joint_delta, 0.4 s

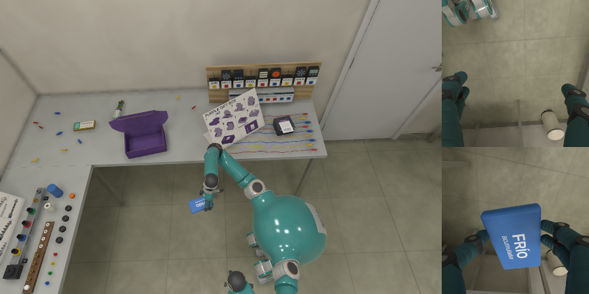R joints 133 88 -49 123 119 -111 -16, 395 -230 170, 21 0 -98, 0 100 0, 70, tips 0 -45 145, 12 41 147, -12 44 147. L joints 157 90 -77 118 -52 109 138, 376 237 192, 9 0 -100, 34 94 3, 126, tips 0 75 145, 12 -74 146, -12 -74 146. Torso joints 304. Base. Camera 416 393 1646, -11 -54 -83, -97 25 -4

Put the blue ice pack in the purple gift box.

R501500501501500500501486t500514498i500488499m500489499 L500501500501500500500500t500500500i500500500m500500500 B522500497
